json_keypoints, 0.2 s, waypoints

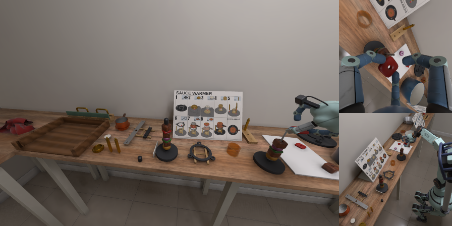R 448 -267 236, 63 -8 -77, 27 -91 32, 40, tips 0 -31 133, 21 12 131, -24 14 133. Base. Camera 100 210 478, 88 0 -47, 0 -100 0
{"arm": {"points": [372.1, -257.0, 328.5, 439.8, -239.9, 226.5, 456.2, -293.9, 245.6], "thumb": [0.0, -31.1, 132.9], "index": [21.1, 12.1, 131.3], "middle": [-24.1, 14.1, 133.1]}, "base": [0.0, 0.0, 0.000]}

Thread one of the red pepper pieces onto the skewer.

{"arm": {"points": [390.8, -260.0, 327.0, 458.1, -244.3, 225.0, 473.7, -295.4, 243.0], "thumb": [0.0, -29.9, 132.5], "index": [21.1, 12.2, 131.3], "middle": [-22.3, 11.5, 132.2]}}
